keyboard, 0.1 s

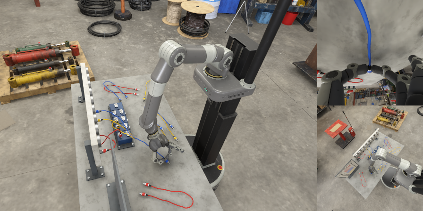R 129 1120 707, 43 84 -33, 75 -13 64, 8, tips 0 -18 158, 30 109 168, 0 13 161, -30 108 170. Base. Camera 1989, 5 69 72, 100 -8 0

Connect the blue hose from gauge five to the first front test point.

> r14 x8 thumb 0 -1 1 index 0 -3 1 middle 0 1 1 ring 0 -3 2
